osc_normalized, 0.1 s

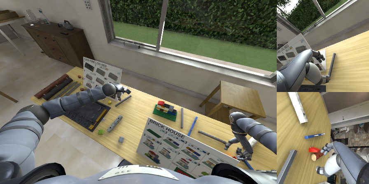R 203 -568 78, -41 38 -83, -71 -70 3, 50, tips 15 14 124, 24 79 126, 6 79 125, -10 40 66, -22 39 60. L 563 132 168, 0 0 -100, -99 11 0, 54, tips 15 -12 124, 24 -81 126, 6 -81 125, -10 -40 66, -21 -39 60. Base. Head 0 52. Camera 126 0 766, 62 0 -78, 0 -100 0

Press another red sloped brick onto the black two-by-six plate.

[-0.037, -0.042, -0.016, 0.020, 0.018, -0.048, -0.04, 0.000, 0.000, 0.000, 0.000, 0.000, 0.000, 0.000, 0.000, 0.000, 0.000, 0.000, 0.000, 0.000, 0.000, 0.000, 0.000, 0.000, 0.000, 0.000, 0.000, 0.000, -0.13, 0.000, 0.000, 0.000, 0.000, 0.000, 0.000, 0.000, 0.000, 0.000, 0.000, 0.000, 0.000, 0.000, 0.000, 0.000, 0.000, 0.000, 0.000, 0.000, 0.000]
